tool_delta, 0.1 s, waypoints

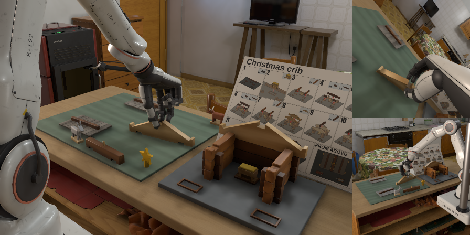R -46 430 985, 14 99 -8, 47 1 88, 30, tips 21 41 177, 33 92 179, 9 92 178, -14 57 94, -30 56 85. Base. Camera 502, 0 39 92, 100 -1 0

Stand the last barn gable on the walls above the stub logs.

R502500514499500500488t500506500i500492500m500495500r500500499l500500500 B500499500
